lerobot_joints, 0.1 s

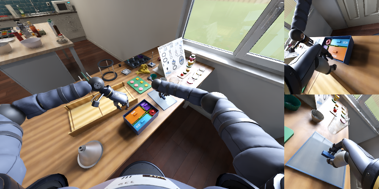R joints 68 18 -90 65 38 -86 110, 650 -172 29, 0 0 -100, 58 -82 0, 14, tips 15 31 125, 24 60 126, 6 60 126, -10 40 66, -22 39 60. L joints 68 50 -80 105 99 -57 -44, 460 120 125, 0 0 -100, 0 100 0, 10, tips 15 -29 124, 15 -65 125, 7 -43 74, -10 -40 66, -21 -39 59. Torso joints 769. Base. Head 0 49. Camera 128 0 638, 66 0 -75, 0 -100 0
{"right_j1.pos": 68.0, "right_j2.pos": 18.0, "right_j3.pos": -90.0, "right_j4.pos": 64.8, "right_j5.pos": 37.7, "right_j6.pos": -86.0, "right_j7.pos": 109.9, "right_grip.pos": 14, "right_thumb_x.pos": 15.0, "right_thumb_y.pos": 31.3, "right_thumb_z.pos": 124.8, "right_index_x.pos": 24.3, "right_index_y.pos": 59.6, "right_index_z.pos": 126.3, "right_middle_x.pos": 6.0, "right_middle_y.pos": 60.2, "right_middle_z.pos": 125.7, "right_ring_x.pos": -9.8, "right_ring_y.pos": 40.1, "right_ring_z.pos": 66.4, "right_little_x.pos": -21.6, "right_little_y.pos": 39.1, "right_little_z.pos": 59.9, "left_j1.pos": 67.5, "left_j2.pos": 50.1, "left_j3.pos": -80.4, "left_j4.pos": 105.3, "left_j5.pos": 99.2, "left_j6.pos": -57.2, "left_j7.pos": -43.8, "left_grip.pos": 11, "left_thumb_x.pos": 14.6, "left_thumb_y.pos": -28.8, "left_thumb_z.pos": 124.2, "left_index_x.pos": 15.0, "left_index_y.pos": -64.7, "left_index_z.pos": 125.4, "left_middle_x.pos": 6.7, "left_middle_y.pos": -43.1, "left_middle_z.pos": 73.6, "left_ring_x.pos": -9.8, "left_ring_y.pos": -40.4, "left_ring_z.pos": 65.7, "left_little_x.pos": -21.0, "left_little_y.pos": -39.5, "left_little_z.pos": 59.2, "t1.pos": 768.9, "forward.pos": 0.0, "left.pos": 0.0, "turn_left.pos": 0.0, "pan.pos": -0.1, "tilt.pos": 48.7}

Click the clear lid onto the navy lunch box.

{"right_j1.pos": 68.0, "right_j2.pos": 18.0, "right_j3.pos": -90.0, "right_j4.pos": 64.8, "right_j5.pos": 37.7, "right_j6.pos": -86.0, "right_j7.pos": 109.9, "right_grip.pos": 0, "right_thumb_x.pos": 15.0, "right_thumb_y.pos": 35.3, "right_thumb_z.pos": 123.8, "right_index_x.pos": 23.3, "right_index_y.pos": 55.6, "right_index_z.pos": 125.3, "right_middle_x.pos": 6.0, "right_middle_y.pos": 58.2, "right_middle_z.pos": 124.7, "right_ring_x.pos": -9.9, "right_ring_y.pos": 40.0, "right_ring_z.pos": 66.8, "right_little_x.pos": -21.4, "right_little_y.pos": 39.1, "right_little_z.pos": 60.0, "left_j1.pos": 67.5, "left_j2.pos": 50.2, "left_j3.pos": -80.4, "left_j4.pos": 105.3, "left_j5.pos": 99.2, "left_j6.pos": -57.2, "left_j7.pos": -43.8, "left_grip.pos": 11, "left_thumb_x.pos": 14.7, "left_thumb_y.pos": -28.6, "left_thumb_z.pos": 124.2, "left_index_x.pos": 14.5, "left_index_y.pos": -65.1, "left_index_z.pos": 125.3, "left_middle_x.pos": 6.6, "left_middle_y.pos": -43.2, "left_middle_z.pos": 73.8, "left_ring_x.pos": -9.8, "left_ring_y.pos": -40.4, "left_ring_z.pos": 65.3, "left_little_x.pos": -20.7, "left_little_y.pos": -39.5, "left_little_z.pos": 59.3, "t1.pos": 768.9, "forward.pos": 0.0, "left.pos": 0.0, "turn_left.pos": 0.0, "pan.pos": -0.1, "tilt.pos": 48.7}
